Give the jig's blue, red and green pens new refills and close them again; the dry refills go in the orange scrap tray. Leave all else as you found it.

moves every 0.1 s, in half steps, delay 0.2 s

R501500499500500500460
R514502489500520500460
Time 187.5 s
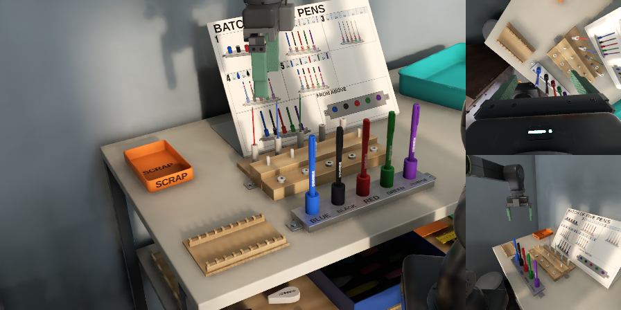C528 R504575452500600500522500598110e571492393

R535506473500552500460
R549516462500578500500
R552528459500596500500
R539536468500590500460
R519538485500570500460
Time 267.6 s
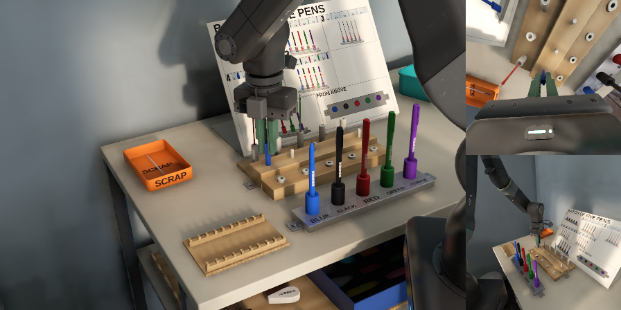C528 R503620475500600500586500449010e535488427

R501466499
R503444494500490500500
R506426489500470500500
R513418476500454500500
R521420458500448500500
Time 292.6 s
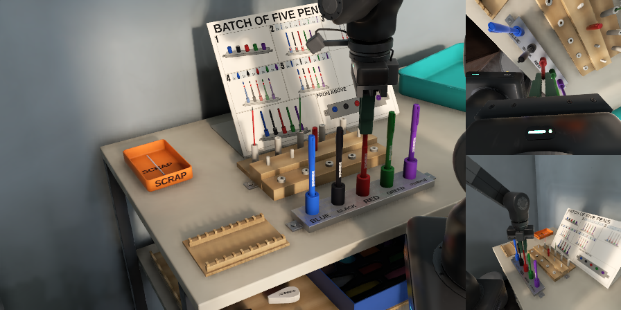C528 R545601453499600500501500600007e570473398

R500500500501390499500
R501500499501390501500
R500500497501392501500
R500500500500392500500
R500500500500398500500
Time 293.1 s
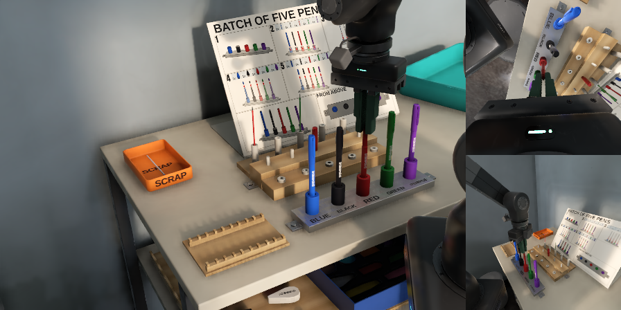C528 R545601453500600500414500551007e570473398

R500500500500412500500
R499500499500438500500
R499500499500472500500
hold
hold
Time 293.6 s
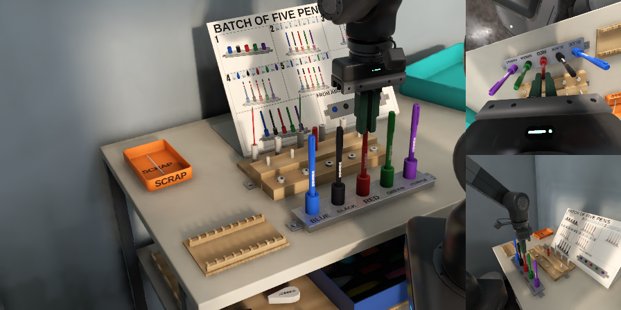C528 R545601453500600500405500469007e570473398

hold
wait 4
R501502499500498500508
hold
hold
hold
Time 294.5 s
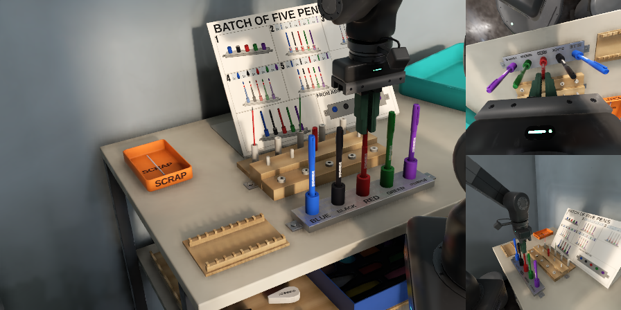C528 R545601453500600500406500465007e570473398

R499500499
hold
R500498500500518500500
R500500500500550500500
R500500500500578500500
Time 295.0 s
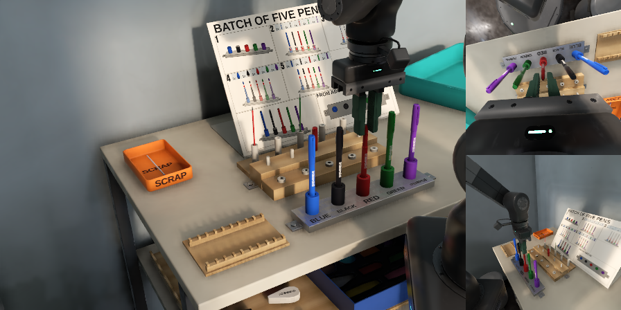C528 R545601453500600500406500467015e570473398

R499500499500598500500
R499500499501606499500
R501500499501608499500
R501498499500608500500
R500498500500608500500
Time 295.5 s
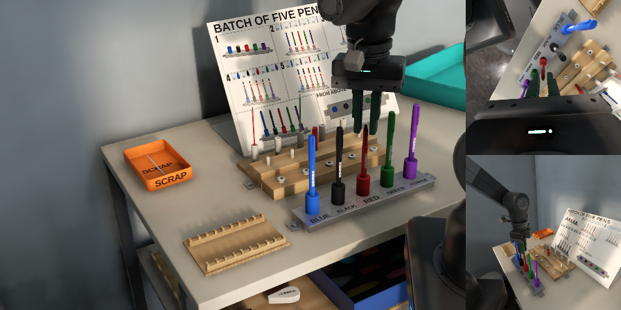C528 R545601453500600500412500548015e570473398

R499500499500608500500
R499500499500608500500
R500500500500608500500
R500500500500610500500
R499500499500610500500
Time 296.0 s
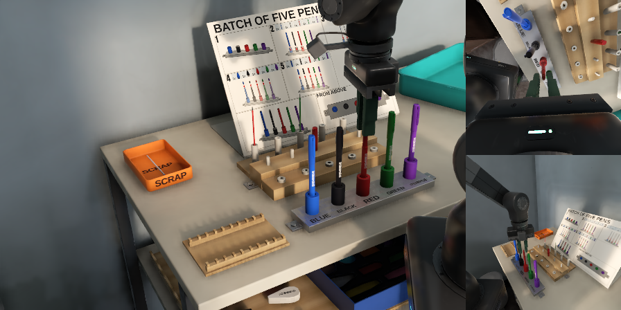C528 R545601453500600500497500600015e570473398

R499500499500608500500
R501500499500608500500
R501500499500608500500
R499498499500608500500
R499498499500608500500
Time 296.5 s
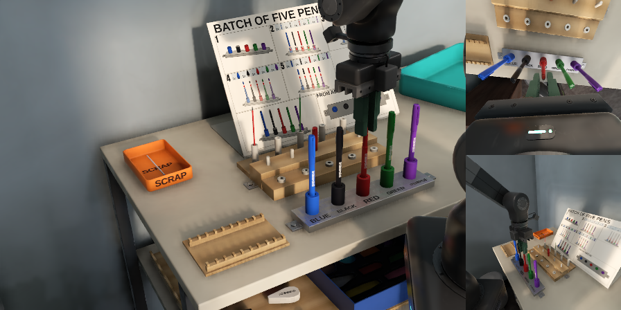C528 R545601453500600500585500553015e570473398

R500500500500608500500
R500500500500608500500
R500500500500608500500
R500500497500608500500
R500500497500610500500
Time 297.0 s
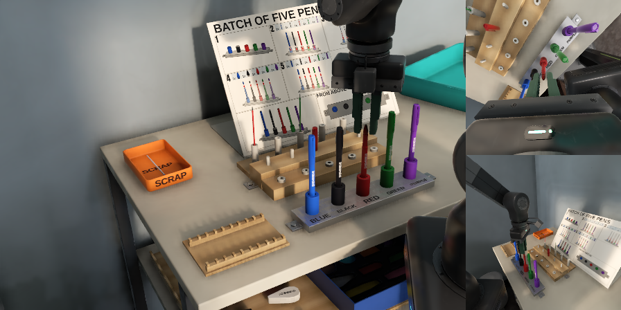C528 R545601453500600500589500454015e570473398

R500498500500610500500
R500498500500608500500
R499500499500608500500
R499500499500602500500
R500500500500588500500
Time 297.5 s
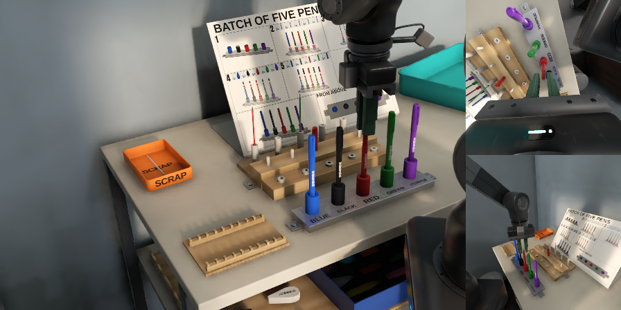C528 R545601453500600500505500400015e570473398

R501500499500562500500
R500500497501528499500
hold
R500500500500500500500
hold
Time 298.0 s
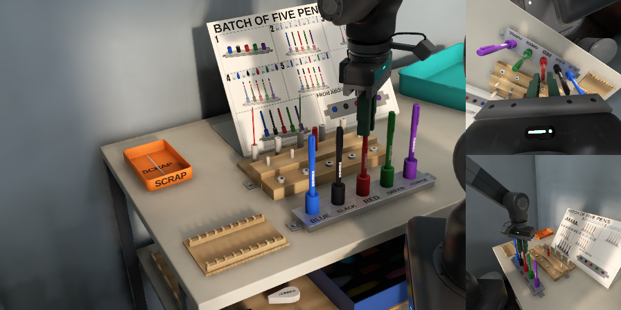C528 R545601453500600500450500413015e570473398

hold
R499498499500500500492
hold
hold
hold
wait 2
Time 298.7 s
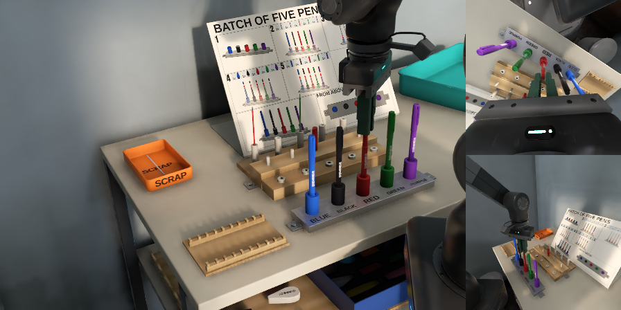C528 R545601453500600500450500413008e570473398

R501500499500482500500
R501500499500450500497
R500500500501422501500
R500500500501404501500
R499500499500394500500
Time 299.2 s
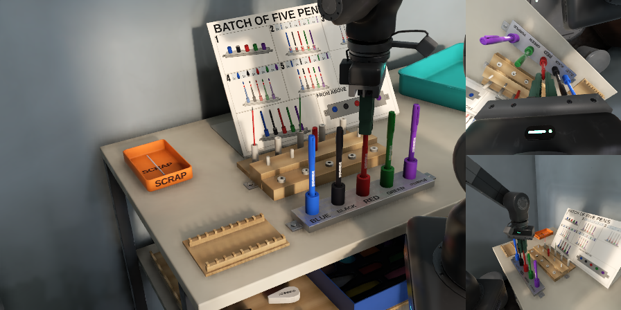C528 R545601453500600500474500404007e570473398

R499500499500392500500
R500500500500392500500
R500500500500392500500
R500500500500392500500
R500500500500392500500
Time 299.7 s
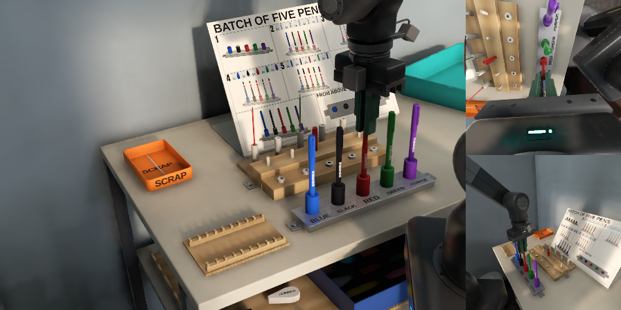C528 R545601453500600500568500426007e570473398

R500500500500392500500
R499500499500390500500
R499500499500390500500
R501500499501392501500
R501500499501392501500
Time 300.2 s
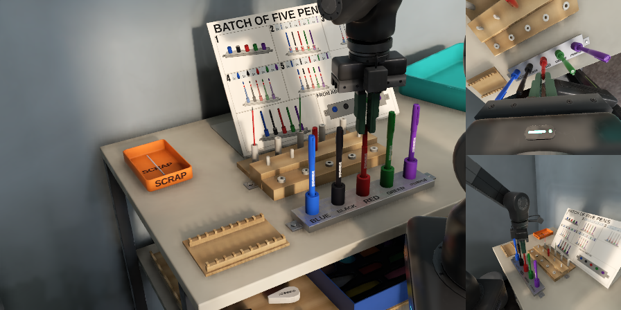C528 R545601453500600500598500521007e570473398

R500500500500392500500
R499500499500392500500
R499500499500392500500
R500500500501392499500
R500500500500392500500
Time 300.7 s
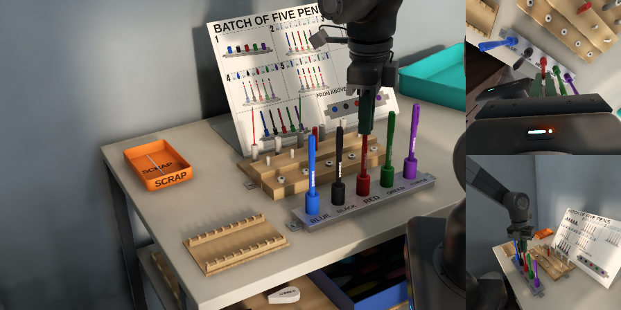C528 R545601453500600500532500595007e570473398

R499500499500392500500
R499500499501392501500
R501500499501390501500
R501500499500392500500
R500500500500392500500
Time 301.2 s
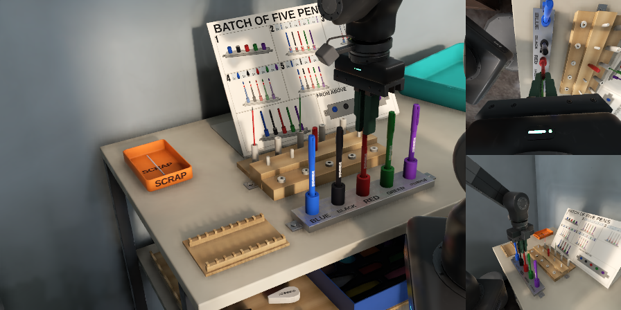C528 R545601453500600500434500575007e570473398

R499500499500392500500
R499500499500398500500
R500500500500410500500
R500474500500436500500
R501428499500472500500
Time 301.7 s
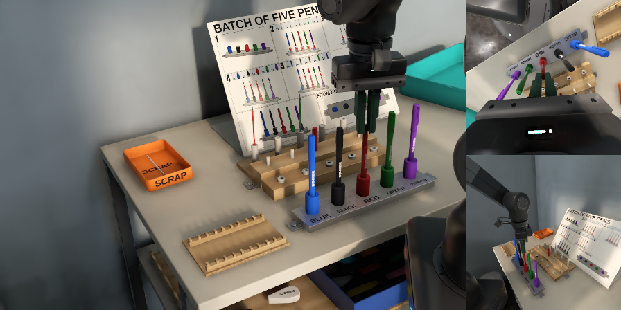C528 R545601453500600500401500485007e570473398

R500422497
R500460497
R500492500500500500500
hold
hold
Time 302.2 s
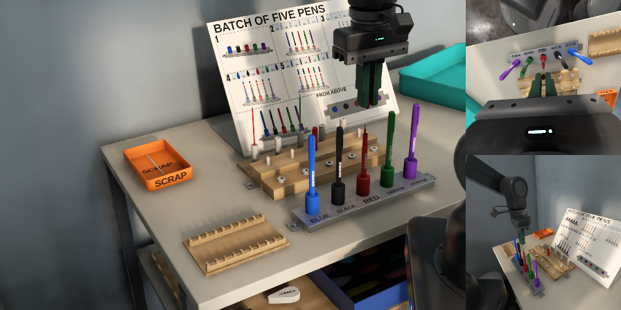C528 R545589453500600500406500466007e578473389

R499500499
hold
R497510511500514500500
R494524531500536500500
R489540549500556500500
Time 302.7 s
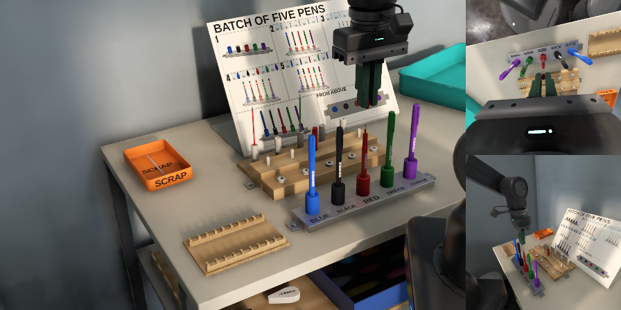C528 R545589453500600500406500467007e578473389

R486552563500574500500
R484558570500584500500
R485560572501586499500
R487568562501588499500
R490576548500592500500
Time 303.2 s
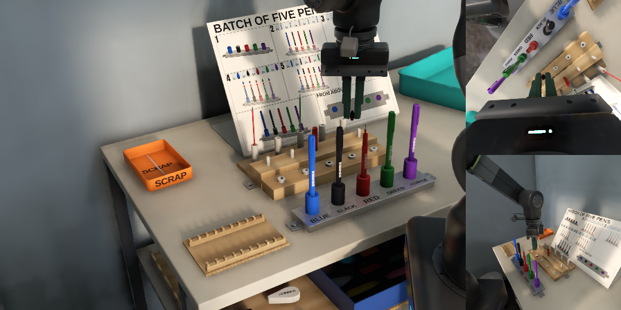C528 R542602469500600499405500530007e564475408

R495576532503586500500
R497572517503572500500
R497560506500548500500
R500548500500520500500
R501532499
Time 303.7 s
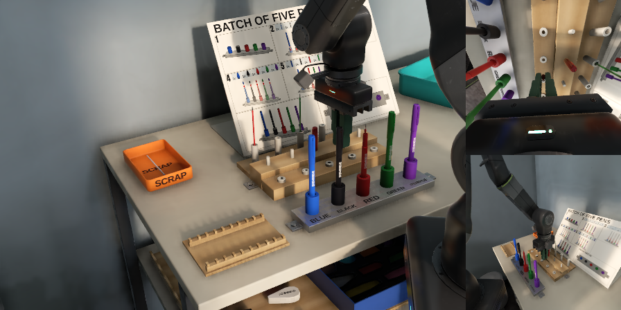C528 R540622480500600499452501588007e551484431

R500516497
R500506497
hold
hold
R501502499500500500508
hold
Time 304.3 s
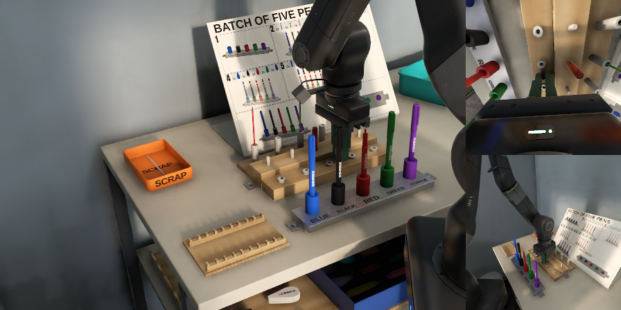C528 R540628480500600500456500590007e547488437

hold
R500500497
R500494497
R500476497
R500454497500506500500
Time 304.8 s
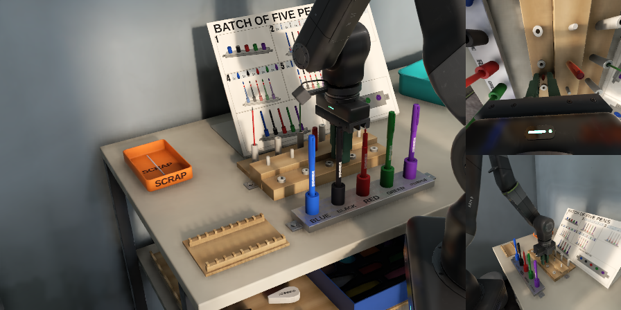C528 R540629480500600500456500590015e547488438

R502432493500526500500
R503418486500546500500
R506414472500560500500
R508416456500566500500
R513426441500566500500
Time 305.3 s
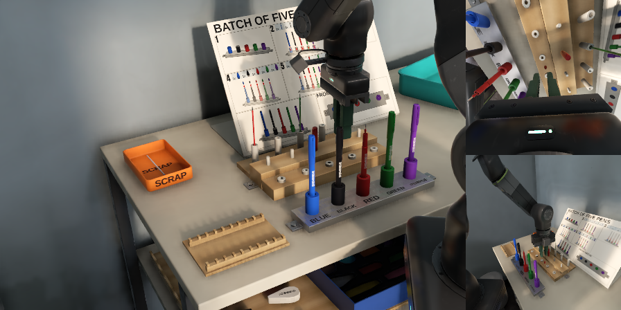C528 R540612478500600500479500598015e554481426

R515438431500564500500
R513452424499558499500
R515468425499552499500
R511494442500546500500
R507518463499538501500
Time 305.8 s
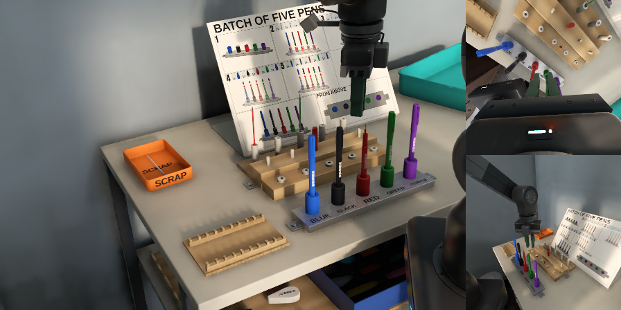C528 R544595460500600500538500593015e569473401

R502534484497522500500
R500538494
R500524500
hold
hold
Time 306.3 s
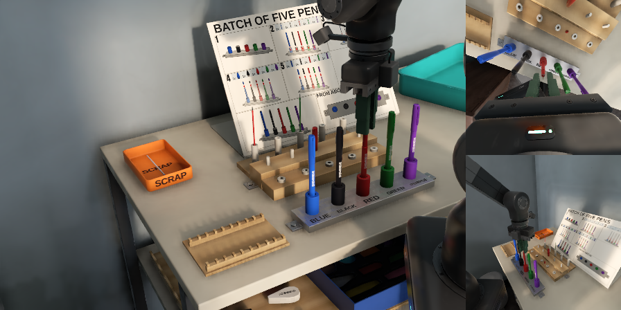C528 R545601453500600500558500581015e571473398

R499498499501500501485
hold
hold
hold
hold
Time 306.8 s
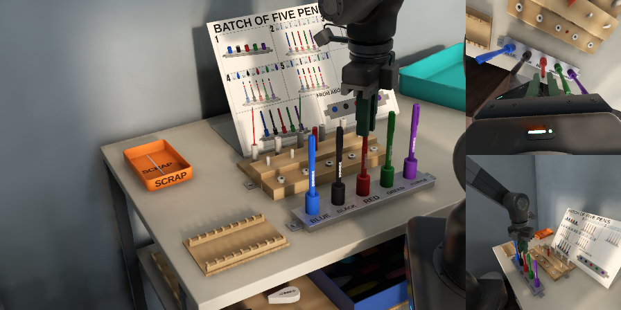C528 R545602453499600500558500581012e570473398

R500482500
R500452500
R500426497
R500410497
R501404499499500499500
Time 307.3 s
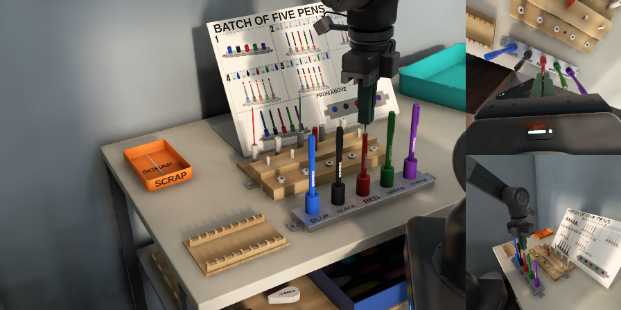C528 R545594454499600500558500581003e573473394

R500404500
R484412504503504500500
R463424513508508503500
R436454525510512504500
R410492533510512507500
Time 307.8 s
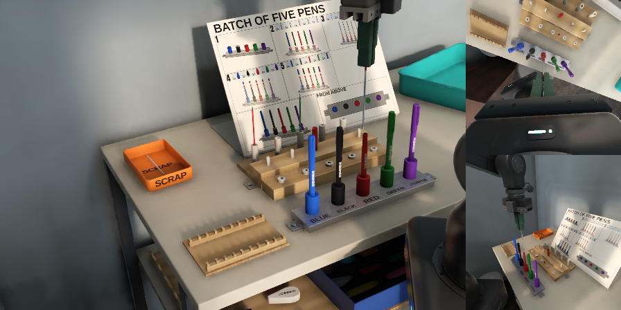C528 R543569454499600502560499580003e585473380

R393514538510510507500
R391520540510510507500
R393520538510512507500
R393520538511512509500
R393518538510510510500
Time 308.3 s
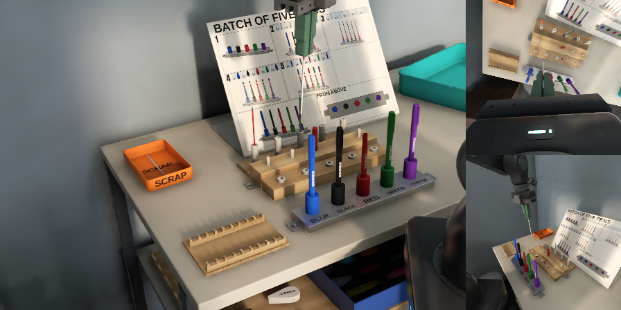C528 R517568464495599512568495573003e576473391

R393518538510510510500
R393520538511510509500
R393520538511510509500
R394520537510510510500
R394518537510510510500
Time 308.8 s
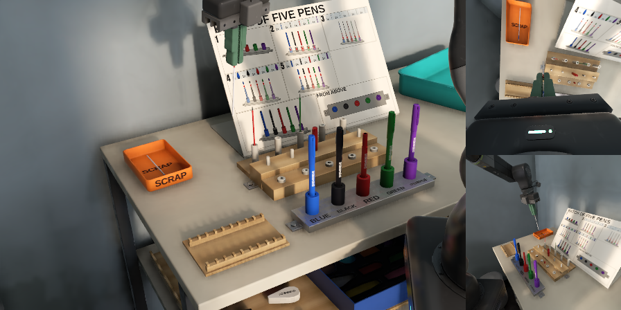C528 R488573474489597522576494565003e556475403

R394518540510510510500
R393518538510510510500
R397526537510510510500
R401536536511510512500
R417554532510510513500
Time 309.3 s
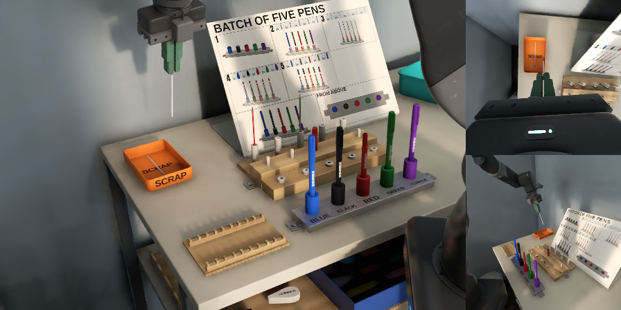C528 R458578485484594531582495556003e534484413

R437574524510512513500
R461576515510510510500
R483562505508506509500
R499538501
R503514500
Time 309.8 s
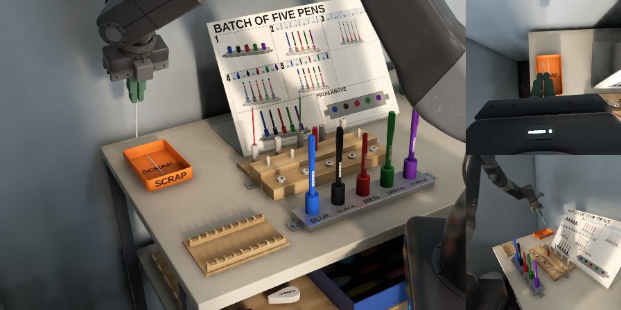C528 R440595492479589540588499548003e516496420

hold
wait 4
R503498500
hold
hold
R503502497500500500508
